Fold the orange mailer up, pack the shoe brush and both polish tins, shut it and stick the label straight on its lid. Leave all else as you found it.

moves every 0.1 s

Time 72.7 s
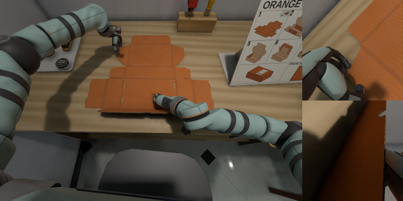C566 R511622305515578561404497527060t511488602i513585605m505536563e598596260 L456623375509594468489470405026t515487590i513434591m505463563e416557303 E505552

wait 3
Rt512514503
hold
hold
Rt511514503 L505500496
Rt511513503 L505500497
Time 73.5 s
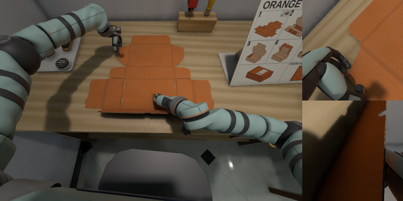C566 R511622305515578561404497527060t511488602i513585605m505536563e598596260 L456623375509594468488469406025t515487590i513436591m505463563e417558303 E505552

L505500497i503516495
hold
Rt511512503 Li502514496
Li502513496
hold
Rt510512503 Li502512496
hold
L505500496i502511497
Rt510512503 L505498497
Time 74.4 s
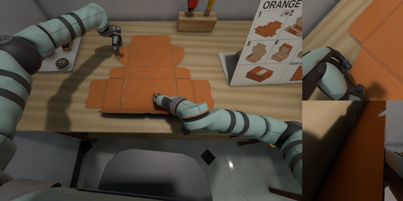C566 R511622305515578561404497527060t511488602i513585605m505536563e598596260 L456623376509594468488469406024t515487590i514437591m505463563e417558303 E505552

L505496498i502510497
L504494498
Rt510511503 L504491497i502509497
L505483496499502499500i502508498
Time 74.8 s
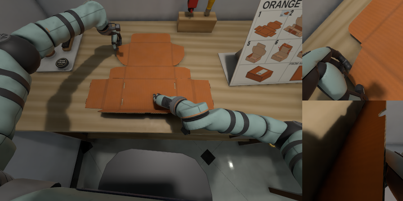C566 R511622305515578561404497527060t511488602i513585605m505536563e598596261 L456621376509594468488469406024t515487590i514438591m505463563e416556303 E505552

L505477494
Rt509511503 L504474492497502499500i501505499
L504474491496502498500
L504475489494502497500i501504499
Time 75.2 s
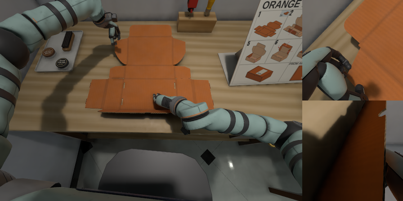C566 R510622305515578561404497527060t511488602i513585605m505536563e598596261 L456610374511593465486467407023t515487590i514438590m505463563e413551303 E505552

Ri505489502 L505475487493502497500i501503500
Rt509510502 L505477485493502498500i501503500
L505478484493502499500i501503500
L506479483493502498500i501504500
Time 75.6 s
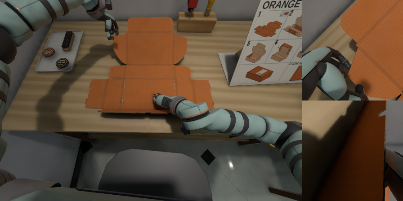C566 R511622305515578561404497528059t510489603i513585605m505536563e598596261 L457600368513589457484459410025t515487590i514436590m505463563e411546302 E505552

L505482484494501498500
Rt508507502 L503490490i501503501
L502497496498501499500i500502501
Rt508506501 Li500501501
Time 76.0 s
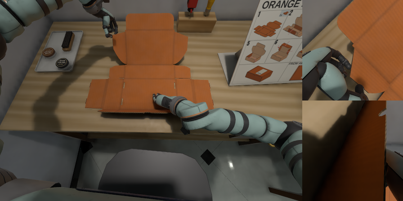C566 R510622305515578561404496528058t511490603i513585605m505536563e598596261 L458595364514587452482455412024t515487590i514437591m505463563e408544302 E505552

Li500500501
hold
Rt507506501 Li500500501
Rt507505501
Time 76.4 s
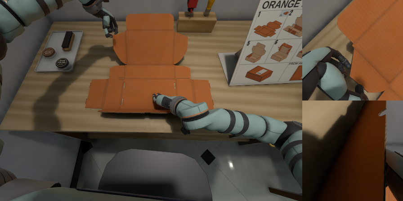C566 R510622305515578561404497528058t511491603i513585605m505536563e598596261 L458595364514587452482455413025t515487590i513435592m505463563e409544302 E505552

Li501500500
L501501500t498502501i500498500
L494507506502498496500t499507505i500491505
Rt506504500 L485515512505496492500t499511510i501484512
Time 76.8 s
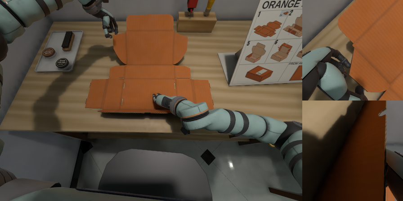C566 R510622305515578561404496528058t510491603i513586605m505536563e598596261 L456596365517587453482456412030t513489592i513430593m505463563e408545301 E505552

Ri504488503 L481519514507495490500t500514512i502481510e486514492
Rt506503500 L481519513507495490500t500516508i503492506
Rt506503500 L483517510507495490500t502513503i500498502
L486517507507494489500t500507500i499498500
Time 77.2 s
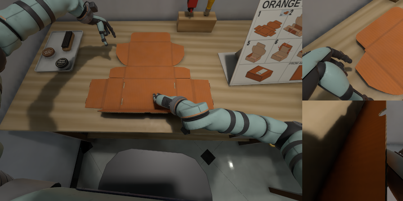C566 R510622305514578561404496528058t510490602i513585605m505536563e598596261 L449604371533587464483468407057t514508603i515413604m505463563e402551298 E505552

Rt506504501 L490517505508494489500t499503500
Rt507505501 L492516503507495490500i499498500
L495514500505495489500
L498512498502495488500
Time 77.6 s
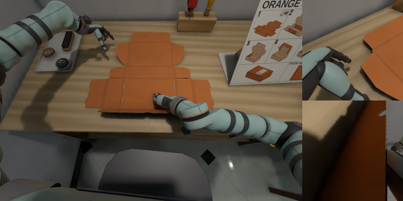C566 R510622305514578561404496528058t510490602i513585605m505536563e598596261 L446611373549583476486480403061t513511603i513410604m505463563e396559293 E505552

L499511496501495488500
L499511494501496487500
L499511493500496487500
L499510492500496487500
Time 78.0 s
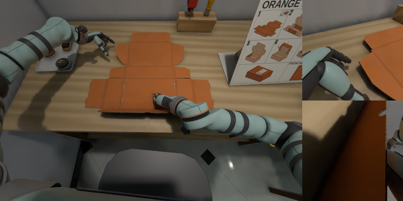C566 R510622305514578561404496528058t510490602i513585605m505536563e598596261 L446615370566573480489483402061t513511603i513411604m505463563e393566288 E505552

L499510492501496487500
Ri505488502 L500509493501496488500
L505509493500496490500
L512508492500497492500
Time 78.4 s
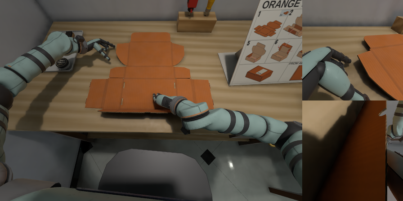C566 R510622306514578561404496528058t510490602i513586605m505536563e598596261 L447619367578560485492485401061t513511603i513411604m505463563e391574282 E505552

L517505494500500494500
Ri505488503 L519502496500503497500
L517497496502506497500
L515492494505510497500
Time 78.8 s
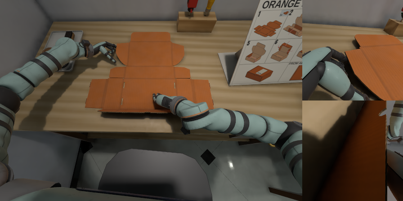C566 R510622306514578561404496528058t510490602i513586605m505536563e598596261 L455620365582555483488487402061t513511603i513411604m505463563e393577282 E505552

L513490491506512497500
L511489489506512498500
L509488482506514499500
L506487476506516500500e494496496
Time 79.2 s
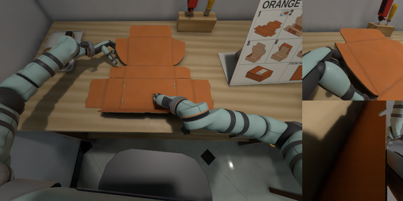C566 R510622305514578561404496528058t511490602i513586605m505536563e598596261 L459615359579555473469497405061t513511603i513411604m505463563e393579281 E505552

L502488474506517501500e492494496
L499490474506517502500
L498491476507517503500
L497491479507517504500
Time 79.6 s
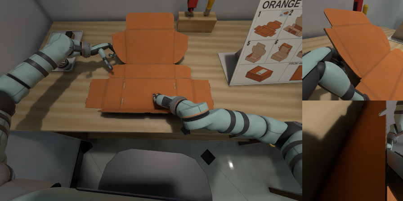C566 R511622305514578561404496528058t511490602i513585605m505536563e598596261 L459611347569561460447505415062t513511603i511409603m505463563e389577278 E505552

L498491482508517506500i503503501
L499489485508516507500i503504502
L499489485508515507500i504505502
L499490485509515507500
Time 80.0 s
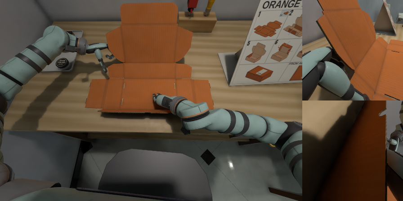C566 R511622305514578561404496528058t511490602i513585605m505536563e598596261 L457607340553572455429509430062t513511603i511409603m505463563e387573279 E505552

L499491486510515507500i504506502
L500491486511514507500i504505502
L500493486512513506500
L500496486512512506500i503505502
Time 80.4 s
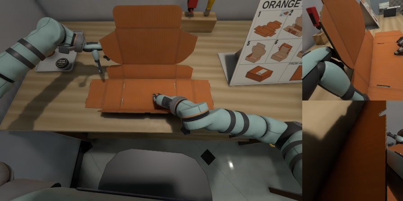C566 R510622306514578561404496528058t511490602i513585605m505536563e598596261 L456604334537584459416512448061t513511603i513411603m505463563e385569278 E505552

L499498486513512506500
L499499486514512505500
L500499486514511505500
L500500485515510505500i502504501
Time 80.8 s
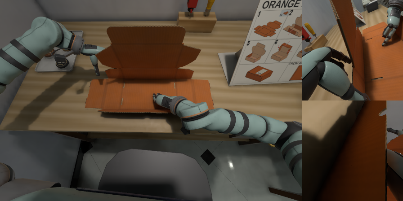C566 R510622306514578561404496528058t511490602i513585605m505536563e598596261 L455603329524593473407514465060t513511603i514413604m505463563e381568275 E505552

Ri506488503 L500502484515509504500i501505501
L500505482515509504500i501505501
L500509479515509505500i501506501
L500513477515508504500i501506502
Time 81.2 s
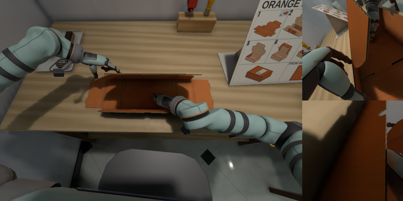C566 R510622306514578561404496528058t511490602i513586605m505536563e598596261 L454606322516599494403514481059t513511603i514415604m505463563e377568268 E505552

Rt506504501 L500510484509505502500i500506502
L500504494i500507502
hold
Li501507501
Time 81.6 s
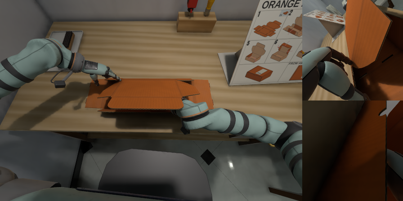C566 R510622306514578561404496528058t511490602i513585605m505536563e598596261 L454608318514599502402514486058t513511603i514417605m505463563e375569264 E505552

Li500507501
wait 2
Li500508501
hold
L498497505498498500500
L496489515493494501500i500509502
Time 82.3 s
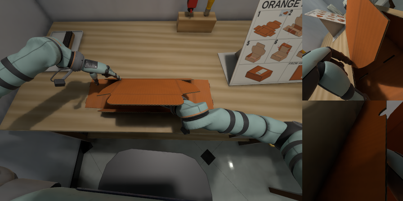C566 R510622306514578561404496528058t510490602i513586605m505536563e598596261 L454607319514599499402514484057t513511603i513419605m505463563e375568265 E505552

L494485524490491501500
L494488527490488501500i500501500
L494495526492487502500
L493498525494486503500i500497499
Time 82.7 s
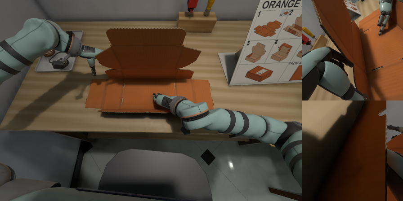C566 R510622306514578561404496528058t511490602i513585605m505536563e598596261 L451603330513598488407508465055t513511603i513423606m505463563e378565272 E505552

L492500523496485504500
L490503521497485506500i500493499
L487506518498486507500i500490498
L483512515498486508500i500491498
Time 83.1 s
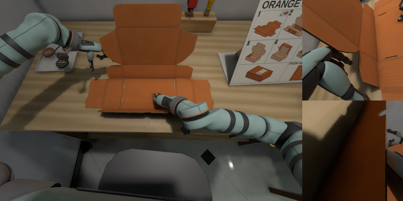C566 R510622306514578561404496528058t511490602i513585605m505536563e598596261 L446606338507599485416498445059t513511603i513415605m505463563e380563275 E505552

L484513511498488507500
L492507506500494504500
Li500499500
L500500500
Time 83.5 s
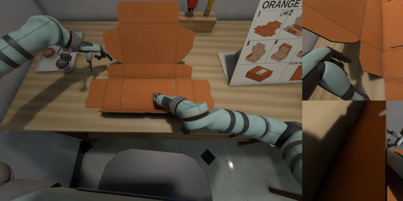C566 R510622306514578561404496528058t511490602i513585605m505536563e598596261 L442609340503599485421493439061t513511603i513411604m505463563e380562275 E505552

hold
hold
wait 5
L497501495499493501500
L494503489499486502500
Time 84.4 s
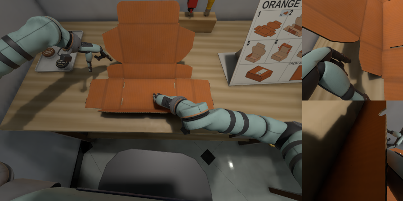C566 R510622306514578561404496528058t511490602i513585605m505536563e598596261 L442609339503599485424492436061t513511603i513411604m505463563e379561274 E505552

L494504488500484502500
L496504490500485502500
L497505493500485502500
L500507495500485502500
